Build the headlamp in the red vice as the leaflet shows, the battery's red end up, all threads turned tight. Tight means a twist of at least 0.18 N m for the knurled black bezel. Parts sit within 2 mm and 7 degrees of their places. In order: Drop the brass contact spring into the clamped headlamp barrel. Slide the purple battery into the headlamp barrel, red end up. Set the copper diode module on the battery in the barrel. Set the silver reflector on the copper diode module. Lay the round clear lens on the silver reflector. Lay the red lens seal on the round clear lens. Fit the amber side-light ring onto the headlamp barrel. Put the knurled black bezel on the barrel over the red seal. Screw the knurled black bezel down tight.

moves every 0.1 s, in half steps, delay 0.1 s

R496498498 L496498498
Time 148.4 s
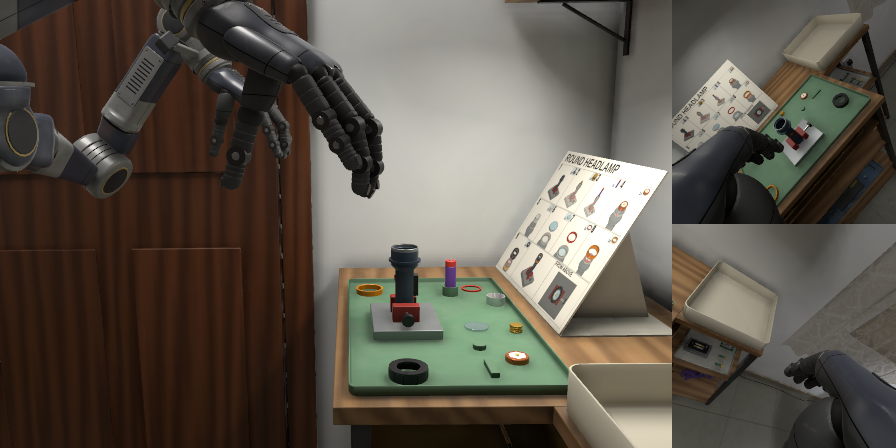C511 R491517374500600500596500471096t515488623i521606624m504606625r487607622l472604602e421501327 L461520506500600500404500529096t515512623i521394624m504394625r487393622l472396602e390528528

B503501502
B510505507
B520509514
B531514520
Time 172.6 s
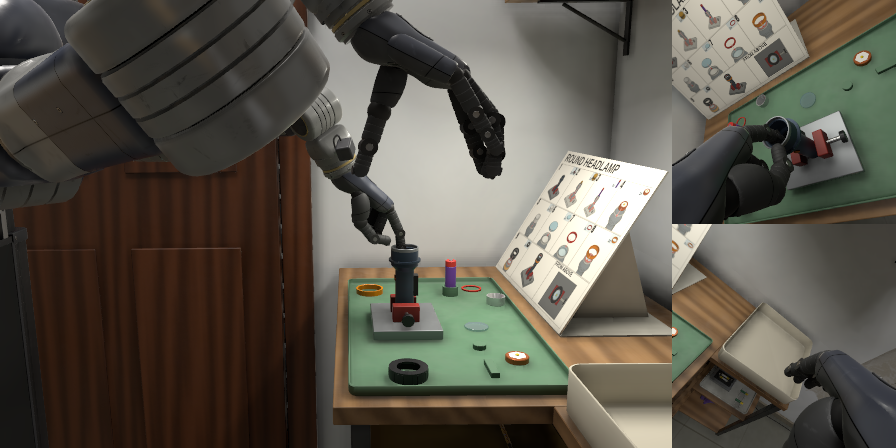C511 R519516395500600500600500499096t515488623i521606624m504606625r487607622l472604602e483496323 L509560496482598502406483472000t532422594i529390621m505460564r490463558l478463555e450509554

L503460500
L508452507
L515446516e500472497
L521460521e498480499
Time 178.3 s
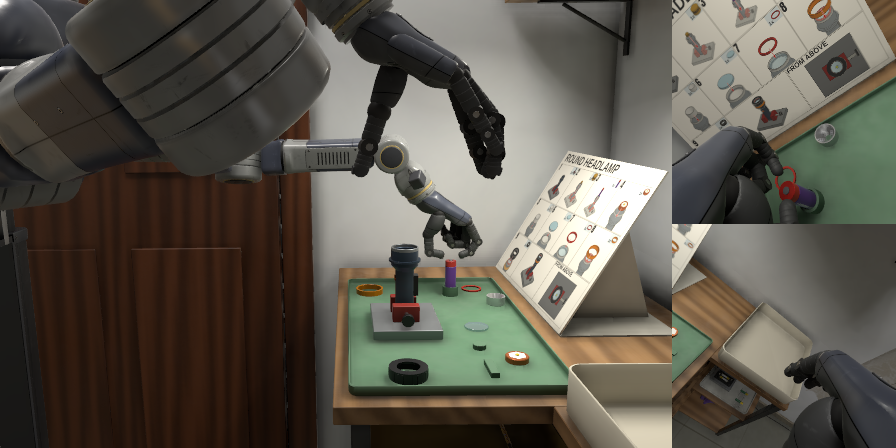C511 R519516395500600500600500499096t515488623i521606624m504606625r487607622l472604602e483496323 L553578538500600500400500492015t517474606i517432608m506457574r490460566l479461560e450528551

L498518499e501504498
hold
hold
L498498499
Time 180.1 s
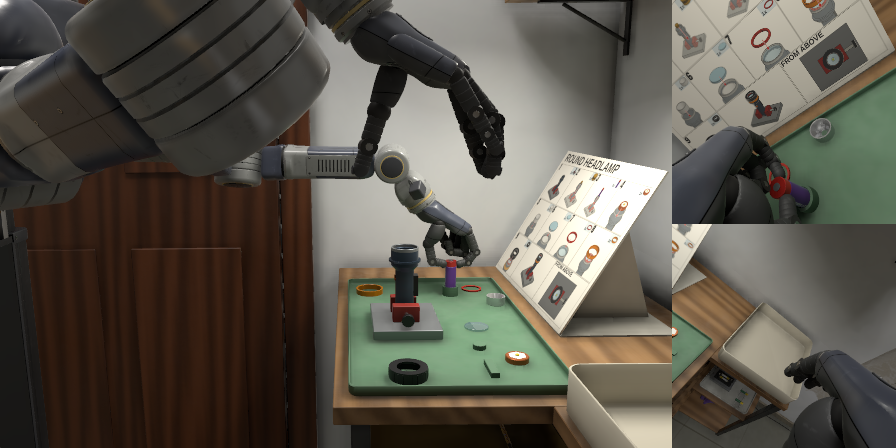C511 R519516395500600500600500499096t515488623i521606624m504606625r487607622l472604602e483496323 L553582538500600500400500492007t518470606i518438608m506457568r490460561l479460555e450529551

L497482497
L497470497
L497464500
L495460496
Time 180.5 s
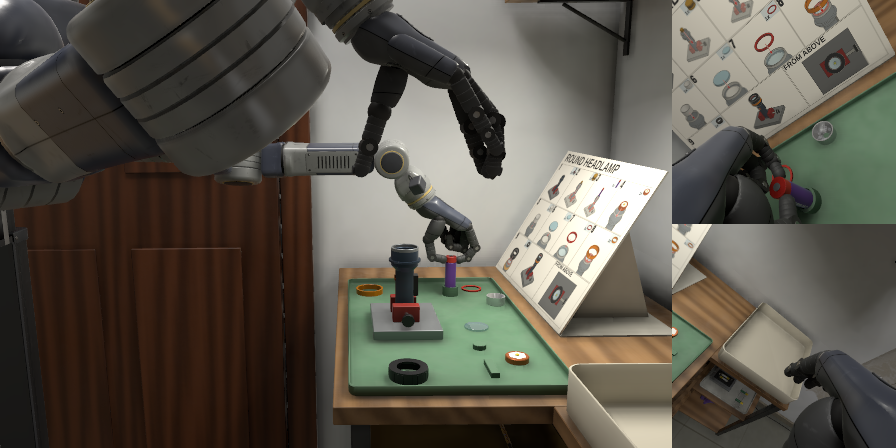C511 R519516395500600500600500499096t515488623i521606624m504606625r487607622l472604602e483496323 L553578538500600500400500492008t518470606i518438608m506456566r490459560l479459553e450528551

L491456487500502500500t499498499i500505498r499499499
L482448471500506500500t500497499m500500499r499499498l500500499e496470507
L471440457500510500500t500496498i501506497m500500498
L465432446500514500500i501507497r500499498l500499498
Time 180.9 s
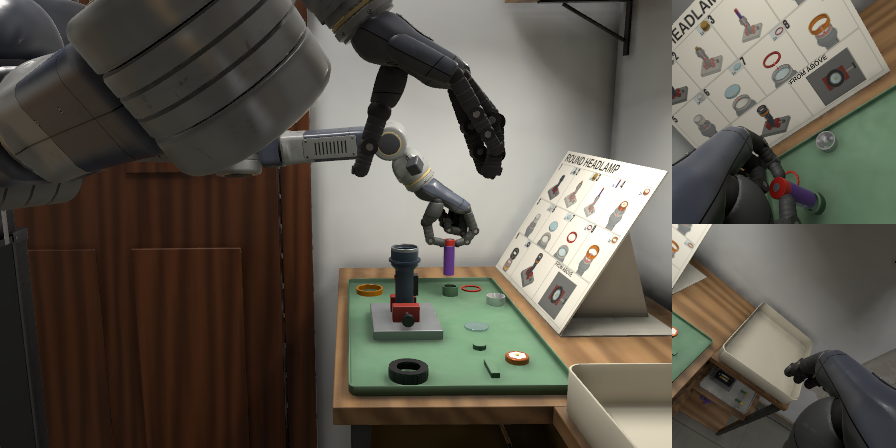C511 R519516395500600500600500499096t515488623i521606624m504606625r487607622l472604602e483496323 L552569535500600500400500494008t518470606i518438608m506456566r490458559l479459553e449524553

L460432439500514500500t500495498m500499498r500499498
L458434435500514500500
L457440434499514502500e493468505
L454444431499516502500m500500499e493466505
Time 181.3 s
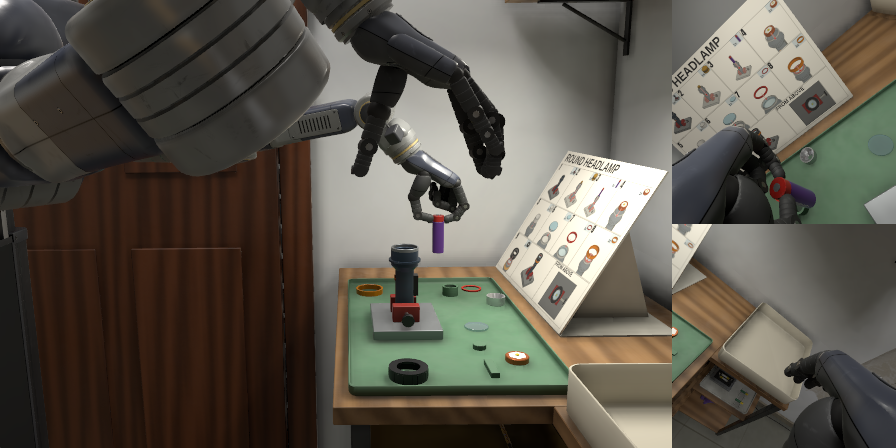C511 R519516395500600500600500499096t515488623i521606624m504606625r487607622l472604602e483496323 L544555522500600500400500504008t518469607i518438608m506455564r490457557l478458551e446518554

L451452426500516500500e495472503
L450462423500514500500e503478500
L450474423499512502500e506482500
L455490432499512502500
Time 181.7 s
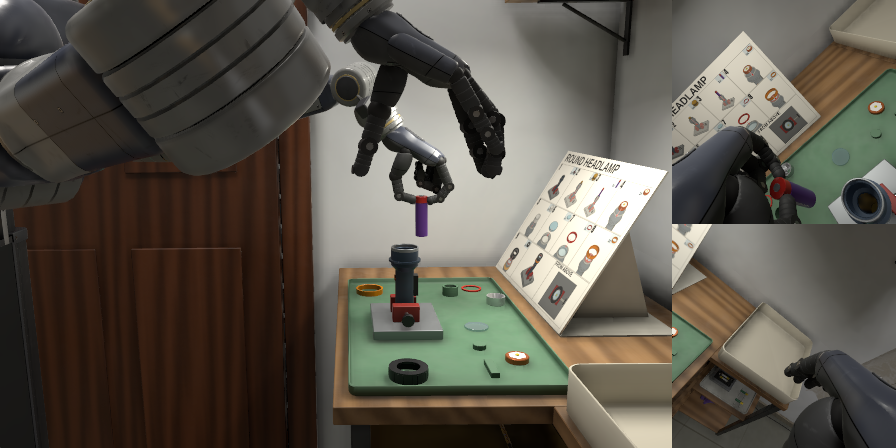C511 R519516395500600500600500499096t515488623i521606624m504606625r487607622l472604602e483495323 L534545507501600500401500516008t518469607i518438608m506455563r490457556l478458551e445511555

L468502451500510500500
L481508473
L491504489
hold
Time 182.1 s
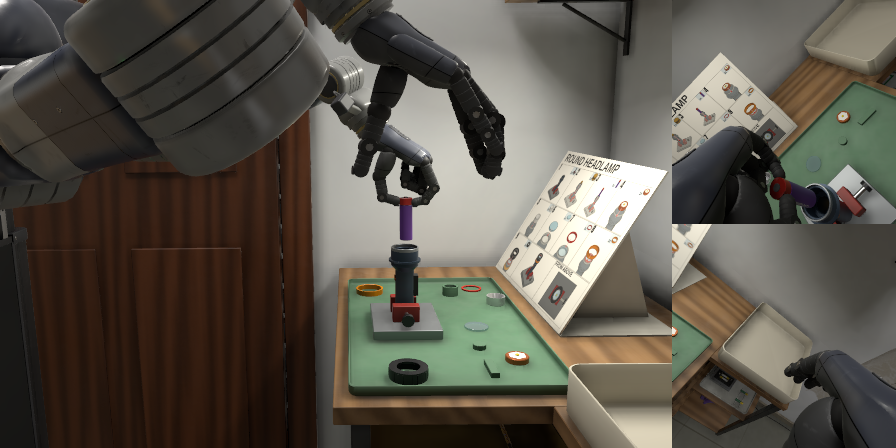C511 R519516395500600500600500499096t515488623i521606624m504606625r487607622l472604602e483495323 L527544496500600501402500522008t518470607i518438608m506455563r490457556l478458551e445511555

L498498499
hold
hold
L497512500
L497524500
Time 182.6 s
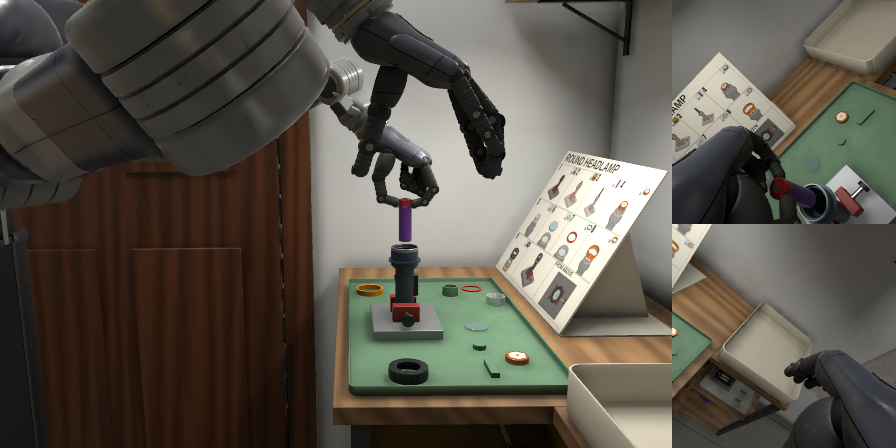C511 R519516395500600500600500499096t515488623i521606624m504606625r487607622l472604602e483495323 L527545496500600500402500522008t518469607i518438608m506455563r490457556l478458551e446511555

L496530499
L497532500
L498534499e498516499
L498534499e498514499
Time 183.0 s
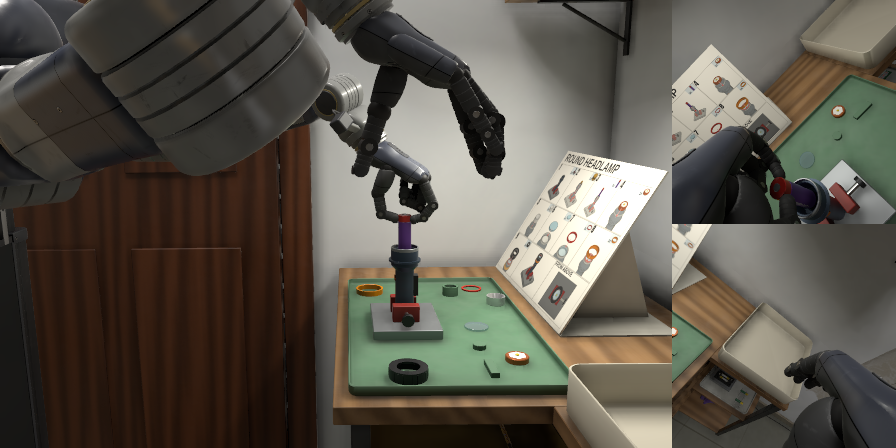C511 R519516395500600500600500499096t515488623i521606624m504606625r487607622l472604602e483495323 L526552496500600500402500522008t518470607i518438608m506455563r490457556l478458551e444515555

L498532499t499497498i501506497e494518500
L497530500t499499499i501504498m500500501e496518499
L497522497m500501502r500500501l500501501
L497514497i501503499
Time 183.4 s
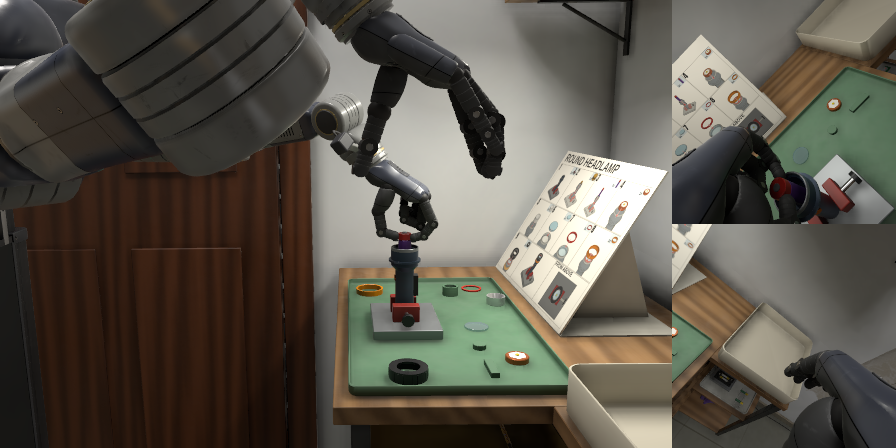C511 R519516395500600500600500499096t515488623i521606624m504606625r487607622l472604602e483496323 L526559496500600500402500522008t517470607i518438608m506455563r490457556l478458551e443518555

Li500501500m500500499l500500501
Lt500501500i499499500r500500499l500499499
L497498500t500502500i499498500
Lt500504501i499497499
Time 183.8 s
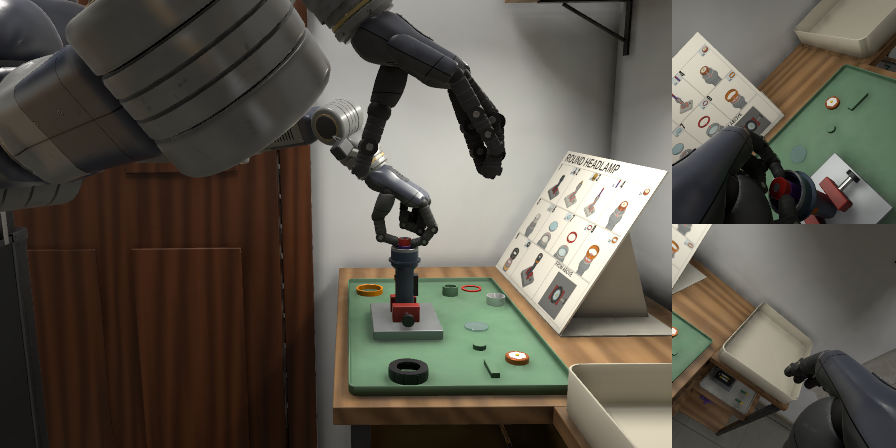C511 R519516395500600500600500499096t515488623i521606624m504606625r487607622l472604602e483496324 L526561496500600500402500522009t517470607i518437609m506455563r490457557l478458552e443520555

Lt500504500i499495499m500500502r500501502l501500501
Lt500502500m500501506r500503503l501503503
Li500498500m500502507r500502506l500501503
Lm500501507l500502505
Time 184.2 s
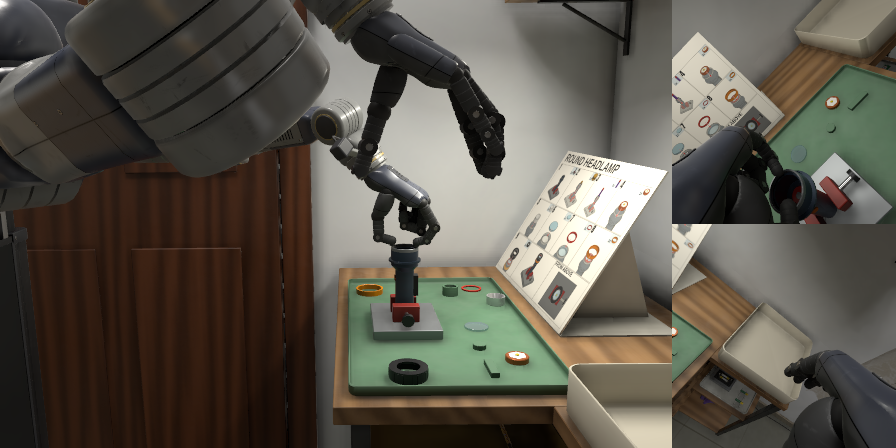C511 R519516395500600500600500499096t515488623i521606624m504606625r487607622l472604602e483496324 L526561496500600500402500522015t517474607i517432608m506456567r490460559l478460553e443520555

Lm500500506
Lr500500502l500500503
Lr500500502l501500502
Lr500500502
L500498497t499504500i499496500r500500502l501500501
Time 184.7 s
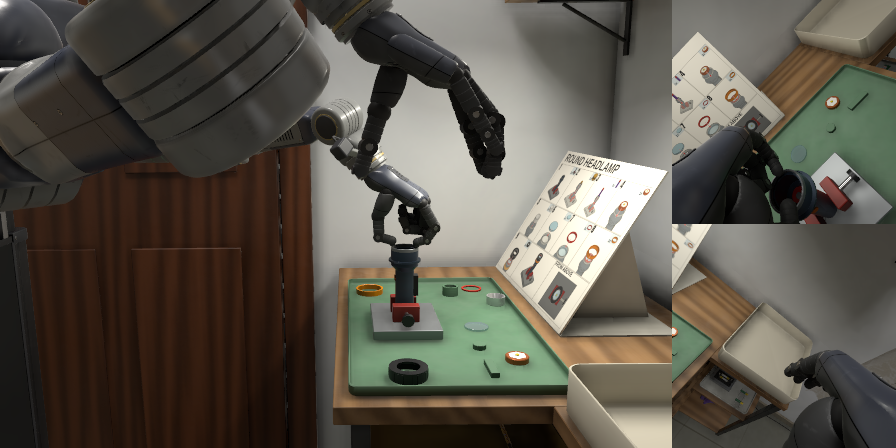C511 R519516395500600500600500499096t515488623i521606624m504606625r487607622l472604602e483496324 L526561496500600500402500522014t517474607i517432608m506456574r490460564l478460558e443520555

L505488491500502500500t499507501i499493500l500500501
L516478482500504500500t499507500r500500501
L536480462500508500500t500504499
L554490441500512500500t501494499i501505500
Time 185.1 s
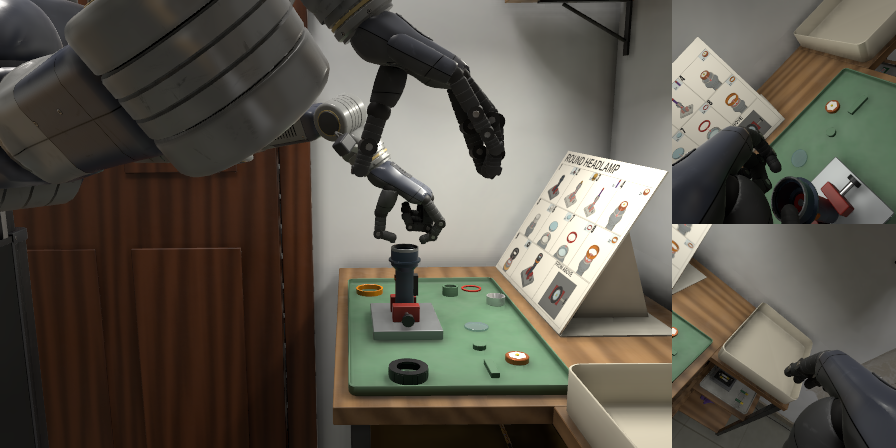C511 R519516395500600500600500499096t515488623i521606624m504606625r487607622l472604602e483496324 L528558494500600500403500524023t516480607i516426608m506456574r490460566l479461559e446518554

L564506429500514500500t501495500e593496469
L567522429500514500500t500501500i500499499e593498459
L564534429500514500500
L562542432500514497500
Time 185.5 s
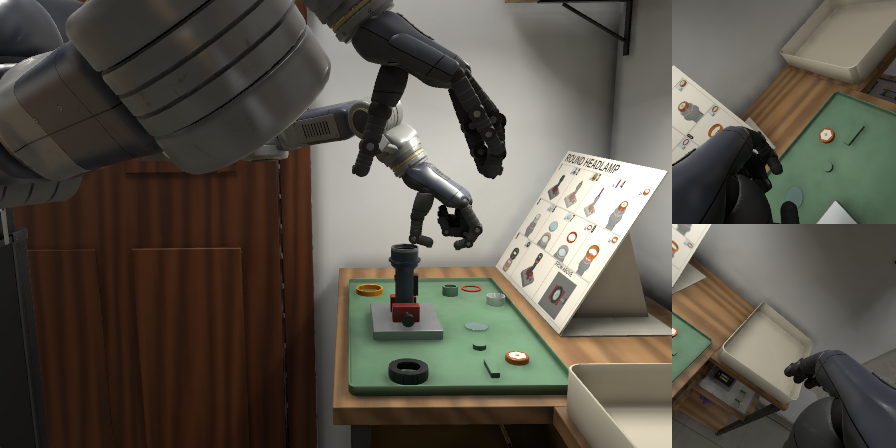C511 R519516395500600500600500499096t515488623i521606624m504606625r487607622l472604602e483495323 L542560480499600500406499533019t517477607i517430608m506456574r490460566l478461559e465517548

L559552435500514497500
L556560438498514499500
L554566444498514499500e550530448
L545568451500514497500e543526450
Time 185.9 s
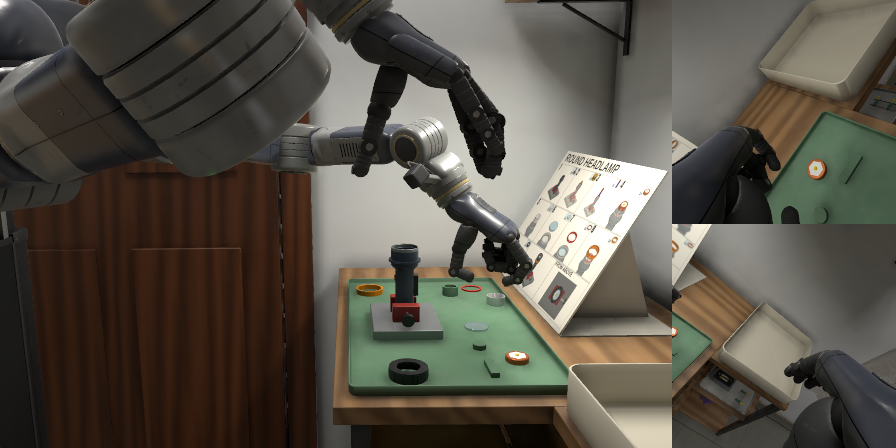C511 R519516395500600500600500499096t515488623i521606624m504606625r487607622l472604602e483496324 L555570465499600500410499543024t517480606i517426607m506456574r490460566l478461559e481523537

L529558467500510497500
L514546483500506497500
L504524495
L498508499500502500500
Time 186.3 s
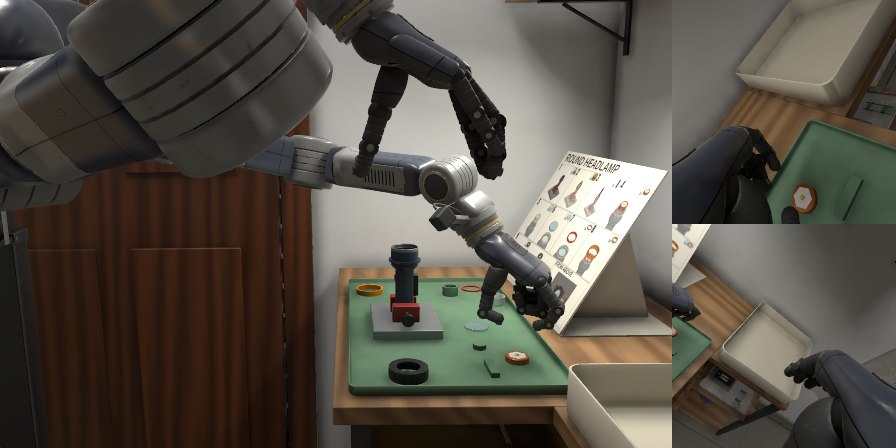C511 R519516395500600500600500499096t515488623i521606624m504606625r487607622l472604602e483496323 L563583458500600500413500550024t517480606i517426607m506456574r490460566l478461559e487528529

L499500502
hold
L499500502
L497512500
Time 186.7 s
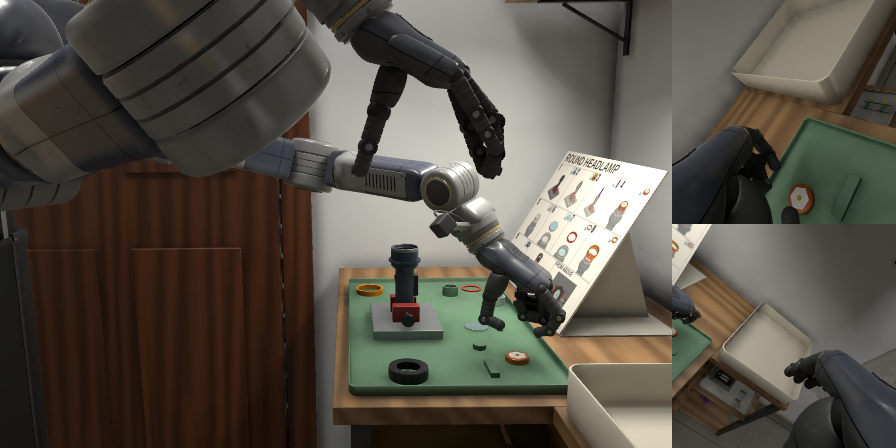C511 R519516395500600500600500499096t515488623i521606624m504606625r487607622l472604602e483496323 L563584458500600500414500551024t517480606i517426607m506456574r490460566l478461559e487529528

L497526500
L497534500
L499536502
L497528500
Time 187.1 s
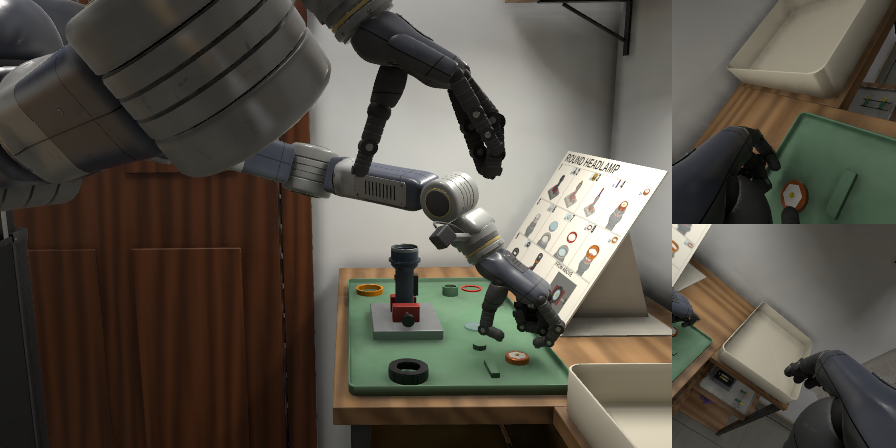C511 R519516395500600500600500499096t515488623i521606624m504606625r487607622l472604602e483496323 L563589458500600500414500551025t517480606i517426607m506456574r490460566l478461559e486532528

L497516500
L497506500
hold
hold
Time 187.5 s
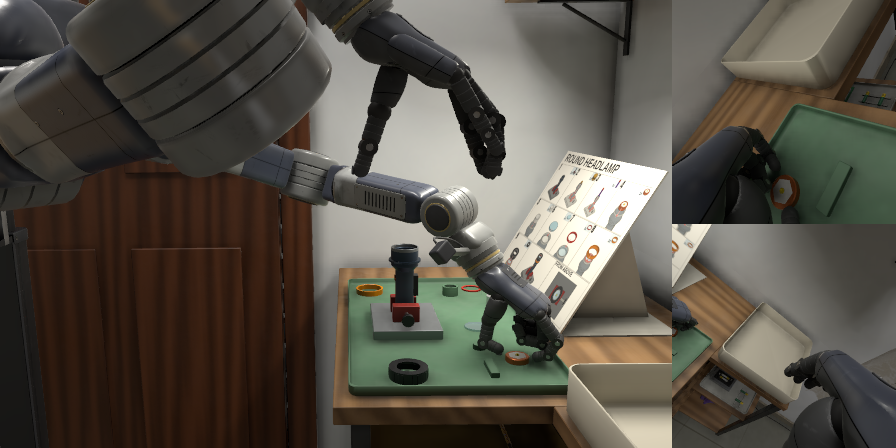C511 R519516395500600500600500499096t515488623i521606624m504606625r487607622l472604602e483496323 L563594458500600500414500551025t517480606i517426607m506456574r490460566l478461559e486534527

L500498500
hold
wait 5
L496500502
hold
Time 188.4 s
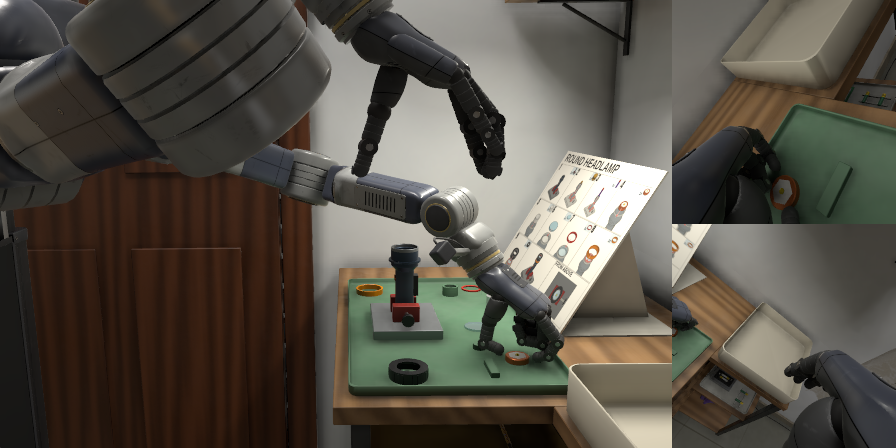C511 R519516395500600500600500499096t515488623i521606624m504606625r487607622l472604602e483496323 L563594458500600500414500551025t517480606i517426607m506456574r490460566l478461559e486534527

hold
hold
L498498499
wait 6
Lt500496500i500505501
hold
hold
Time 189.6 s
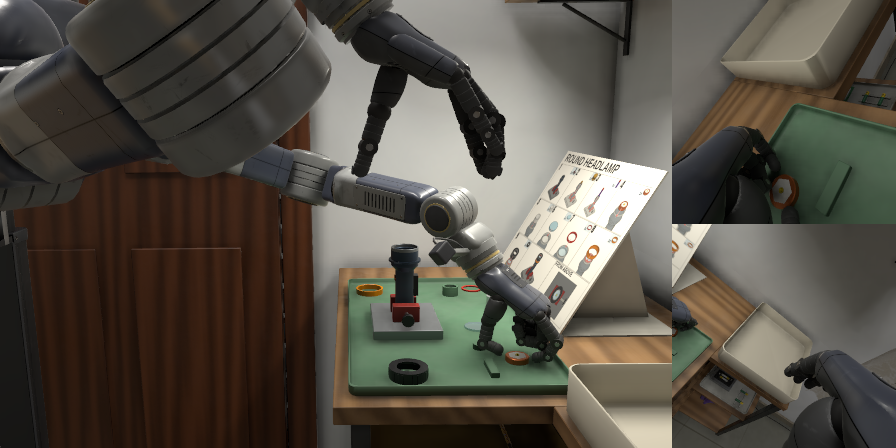C511 R519516395500600500600500499096t515488623i521606624m504606625r487607622l472604602e483496323 L563594458500600500414500551023t517480606i516427607m506456574r490460566l478461559e486535527

Lt501497500i501505500
Li501506500
Lt501498500
Lt499501500i500502499
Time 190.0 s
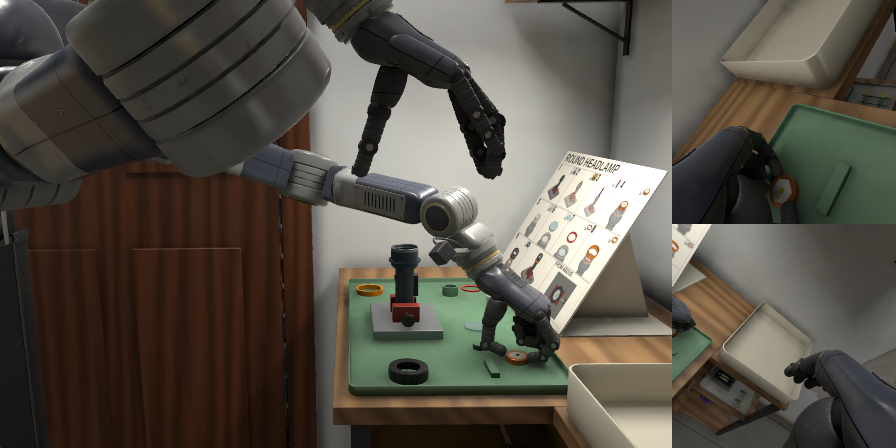C511 R519516395500600500600500499096t515488623i521606624m504606625r487607622l472604602e483496323 L563594458500600500414500551017t517476607i517433609m506456574r490460566l478461559e486534527

Lt499498499i500503498m500500498r500500498l501500499
Lt500497498m500500497r500500497l501500497
Lt500495498i501505498m500500497
Lm500500497r500500497
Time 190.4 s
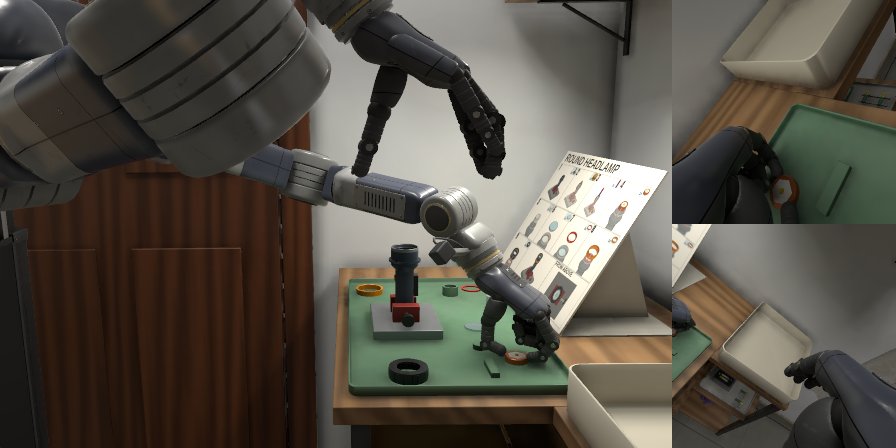C511 R519516395500600500600500499096t515488623i521606624m504606625r487607622l472604602e483496323 L563594458500600500414500551016t517476607i517432608m506456571r490460564l479461557e486534527

Lm500500497r500500497l500500498
Lm500500497l500500498
L497492500500498500500m500500497r500500497l500500498e504488501
L496480502m500500497r500499498l500499498
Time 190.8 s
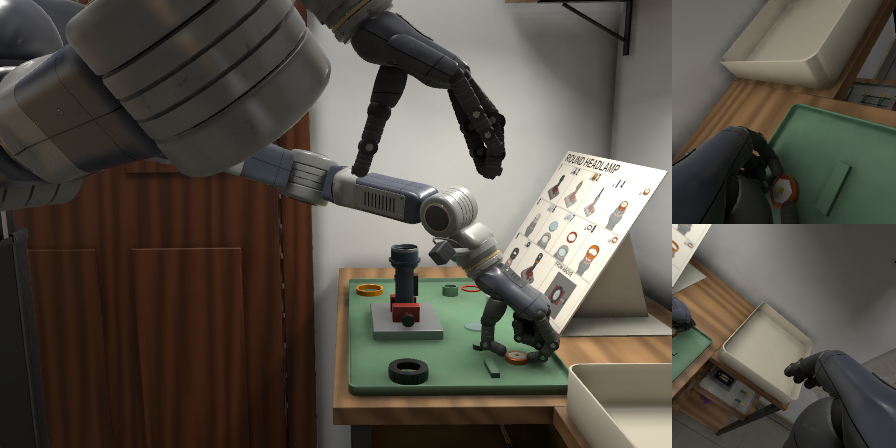C511 R519516395500600500600500499096t515488623i521606624m504606625r487607622l472604602e483496323 L563594458500600500414500551016t517476607i517432608m506456568r490460561l479461555e486534527

L489460509500490500500
L476440524500478500500
L463430537500468500500m500499499r500499499l500499499
L456428544500464500500
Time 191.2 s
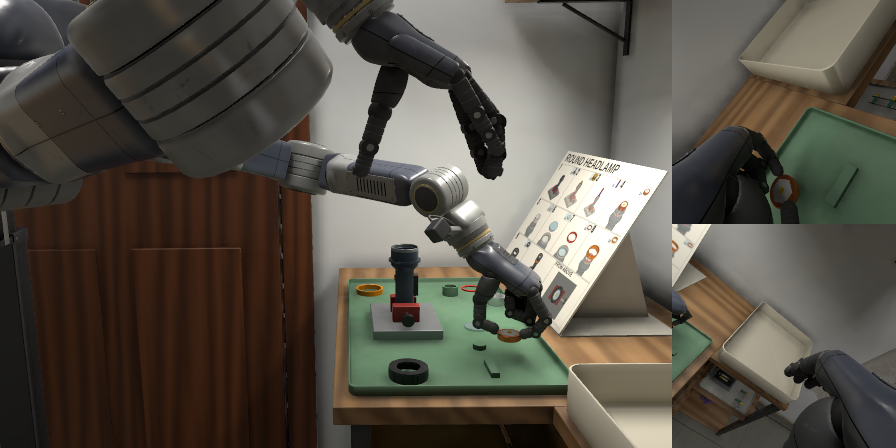C511 R519516395500600500600500499096t515488623i521606624m504606625r487607622l472604602e483496323 L559584462500600500408500540016t517475607i517432608m506456565r490459559l479460553e484530531

L454430547500464500500e471468536
L452432549500464500500r499499499e470468535
L448434551500464500500e468466533
L446438554502464501500
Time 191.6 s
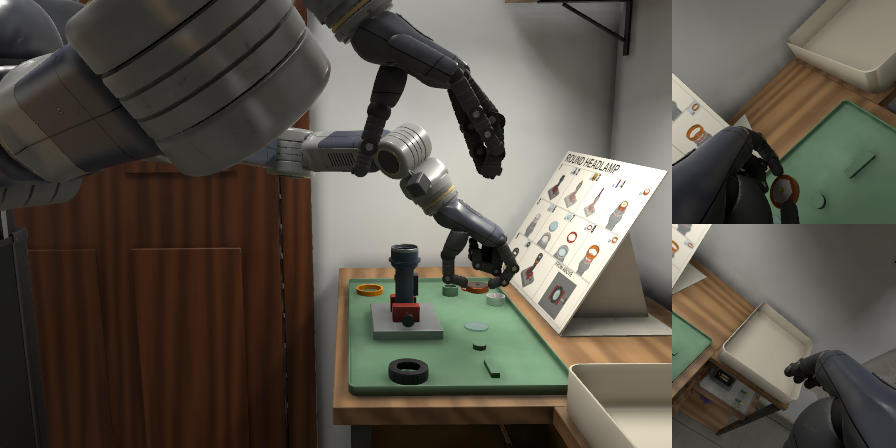C511 R519516395500600500600500499096t515488623i521606624m504606625r487607622l472604602e483495323 L550569472501600499401501514017t517475607i517432608m506455565r490458558l478459552e477524539

L444444555502464501500
L442448558500464503500
L439458561500464503500
L438472563502464501500e451484529
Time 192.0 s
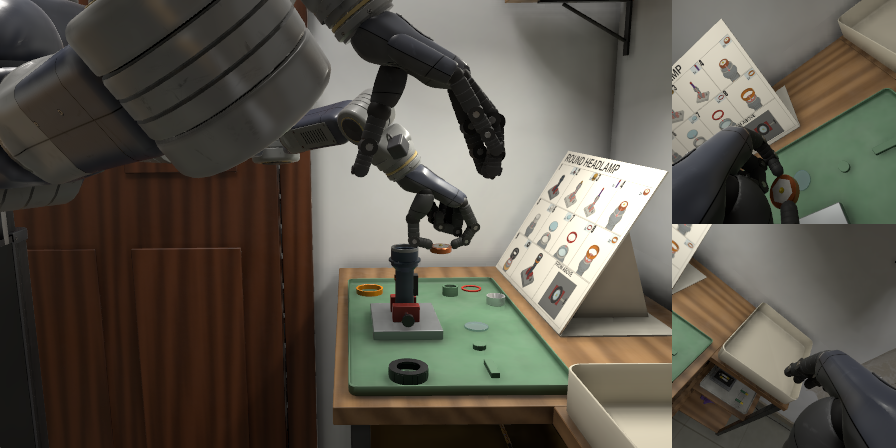C511 R519516395500600500600500499096t515488623i521606624m504606625r487607622l472604602e483496324 L538557484500600500401500487017t517475607i517432608m506455565r490458557l478459552e469518546

L444488555500470500500e451490523
L459506541500478500500
L476512524500486503500
L489508509500494503500
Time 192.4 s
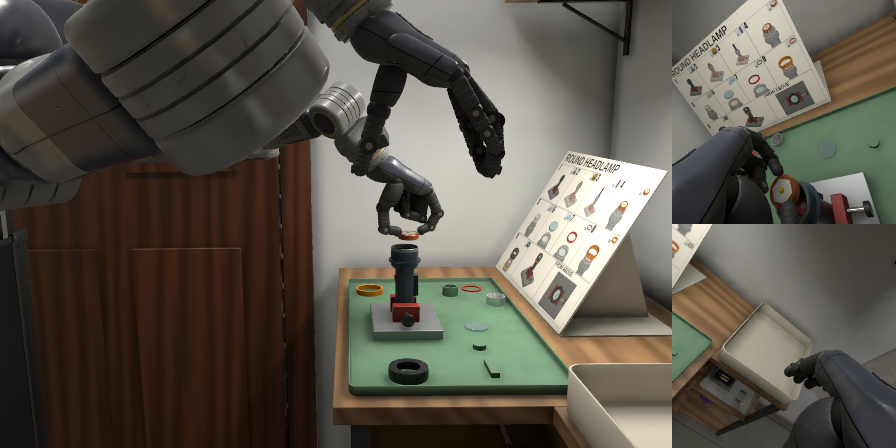C511 R519516395500600500600500499096t515488623i521606624m504606625r487607622l472604602e483495323 L527556495501600500406501467017t517475607i517432608m506455565r490458557l478459552e458517551

hold
hold
hold
hold
L496506499
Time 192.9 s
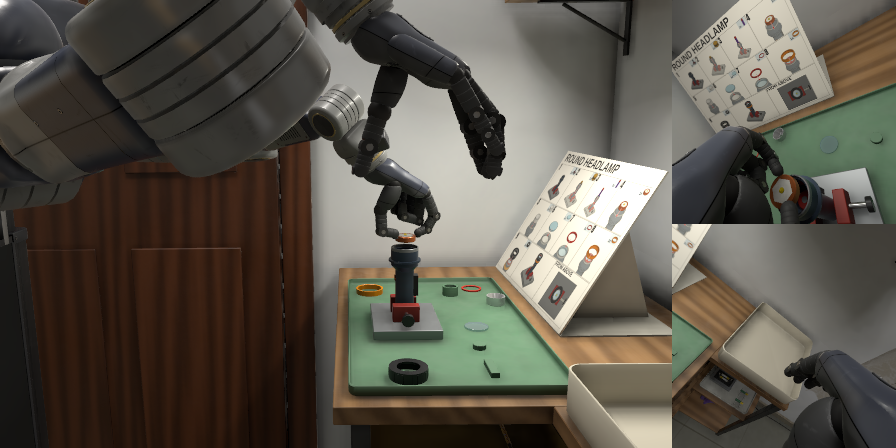C511 R519516395500600500600500499096t515488623i521606624m504606625r487607622l472604602e483496323 L527557496500600500406500466017t517475607i517432608m506455565r490458557l478459552e457517551

L497514497
L497518497
L498514499
L497506500
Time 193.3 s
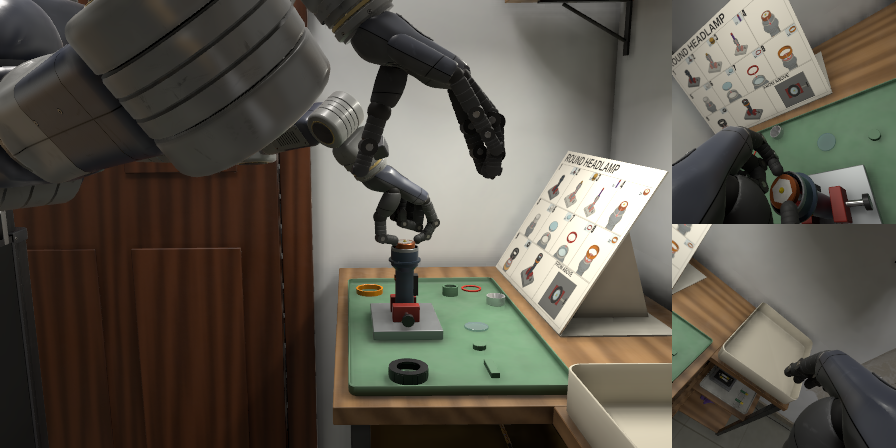C511 R519516395500600500600500499096t515488623i521606624m504606625r487607622l472604602e483496323 L527560495500600500406500466017t517475607i517432608m506455565r490458557l478459552e457519551

L497502500
hold
hold
L498498499
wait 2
Lt500498499i501503499
Lt500501500i500501500
